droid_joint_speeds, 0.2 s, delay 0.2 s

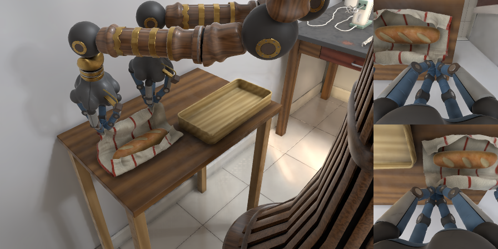R joints -67 10 43 85 -14 -86 4, 572 -1 126, 16 -7 -99, 93 34 12, 2, tips 0 -12 181, 13 1 182, 1 10 184, -9 -1 183. L joints -55 18 65 82 -10 -82 -80, 654 168 122, 15 -8 -99, -33 94 -13, 1, tips 0 11 181, 14 -1 180, 2 -9 183, -10 0 184. Torso joints 687. Base. Camera 124 756 679, 31 -73 -61, -93 -37 -4

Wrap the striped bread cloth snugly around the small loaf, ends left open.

[0.36, 0.26, 0.03, -0.48, -0.15, 0.32, -0.27, 1.00, 0.000, 0.000, 0.000, 0.000, 0.000, 0.000, 0.000, 0.000, 0.000, 0.000, 0.000, 0.000, 0.41, 0.33, -0.17, -0.66, -0.25, 0.38, -0.03, 1.00, 0.000, 0.000, 0.000, 0.000, 0.000, 0.000, 0.000, 0.000, 0.000, 0.000, 0.000, 0.000, 0.000, 0.000, 0.000, 0.00]
